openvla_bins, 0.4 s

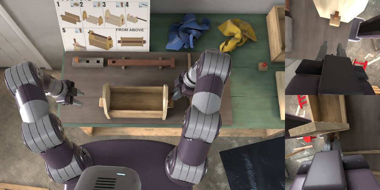R 139 3 1309, -42 48 77, 3 -84 54, 11. L -274 16 1324, 41 27 87, -2 96 -29, 34. Base. Camera 2192, -1 -29 -96

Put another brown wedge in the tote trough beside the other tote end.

125 130 133 127 127 128 0 128 128 128 128 128 128 92 128 128 128
